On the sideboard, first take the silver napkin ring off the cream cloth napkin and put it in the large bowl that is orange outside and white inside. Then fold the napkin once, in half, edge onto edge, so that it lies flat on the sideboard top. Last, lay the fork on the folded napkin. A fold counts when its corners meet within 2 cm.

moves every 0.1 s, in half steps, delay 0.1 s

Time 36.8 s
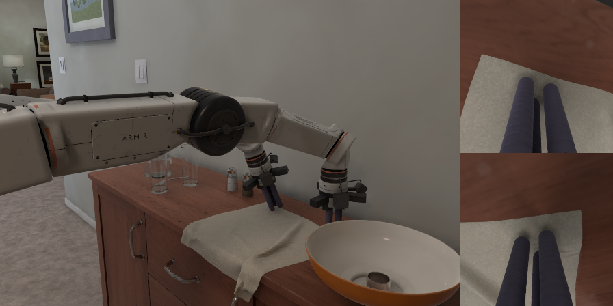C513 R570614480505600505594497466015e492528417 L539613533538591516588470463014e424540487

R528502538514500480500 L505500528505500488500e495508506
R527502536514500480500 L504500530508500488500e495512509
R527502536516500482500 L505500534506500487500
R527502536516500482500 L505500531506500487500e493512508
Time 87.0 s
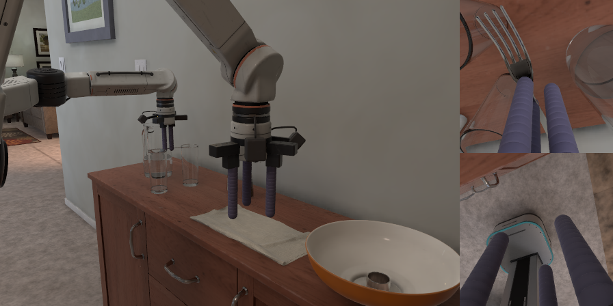C513 R512567410500600500591500460059e448442366 L443581599500600500434500576017e364518540

L524436460500490500500
L542462433500482500500
L555484418500478500500e521488491
L560496412500476500500e526494491
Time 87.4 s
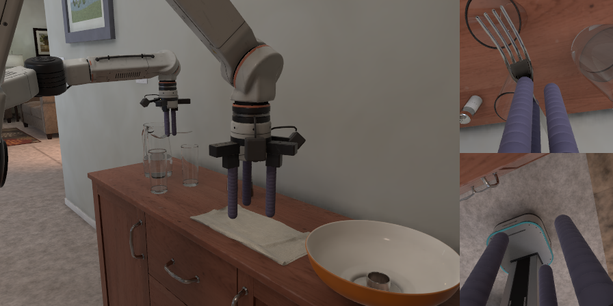C513 R512567410500600500591500460059e448442366 L450567589500600500428500569017e366509538

L560504409500476500500e533492489
L560506409500476500500e537490484
L560510409498470499500e541492483
L560512412498466499500e547492479
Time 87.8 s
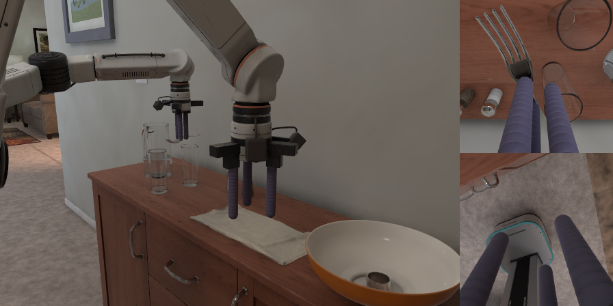C513 R512567410500600500592500460059e448442366 L464568570500600501416499554017e372507535

L560518415500464500500e551492475
L560522415500464500500e552498473
L559522413500464500500e553502472
L559522413498462499500
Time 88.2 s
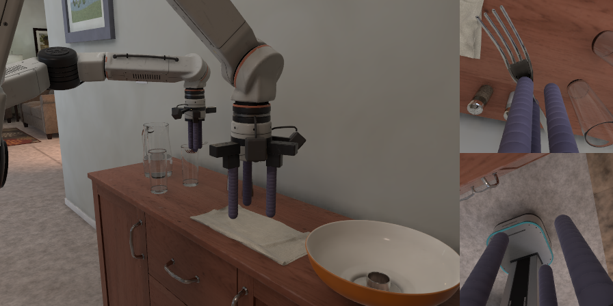C513 R512567410500600500591500460059e448442366 L478573551499600500404499528017e383505529

L560522415500462497500
L560522415501464498500
L559522413500464500500
L559522413500464500500e564514450
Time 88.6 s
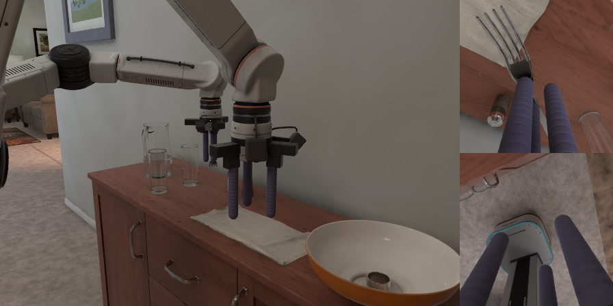C513 R512567410500600500591500460059e448442366 L492579531499600500400499500017e396504520

L559522416500464497500e564518450
L559522416500464497500e562518443
L558522418501464498500e563522436
L554526422500464500500
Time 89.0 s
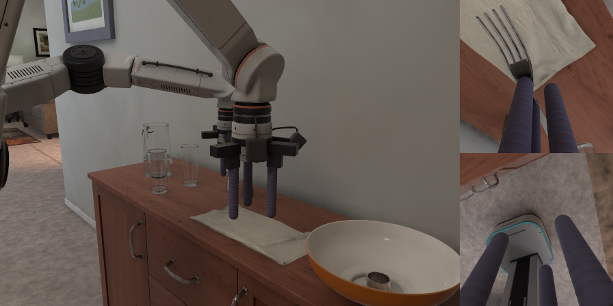C513 R512567410500600500591500460059e448442366 L505584513500600500404500472017e409507507

L545532433500468497500
L537540445500474497500
L525550461501482498500
L516558472500490500500
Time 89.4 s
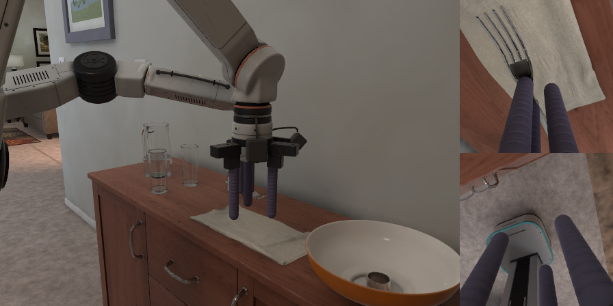C513 R512567410500600500591500460059e448442366 L515591500500600500412500452017e417511498

L511564481498492499500
L507564485500492497500
L503554490501494498500
L501540493501496498500
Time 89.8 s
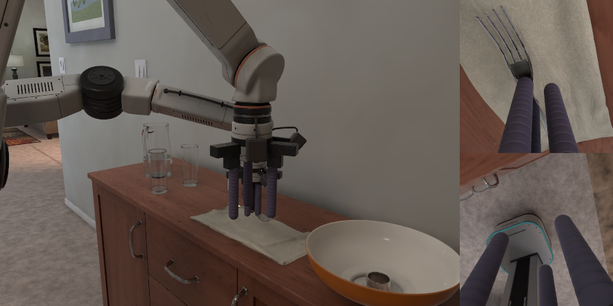C513 R512567410500600500591500460059e448442366 L518605495499600500416499446017e422520492

L498528496
L496520502
L496508502
hold
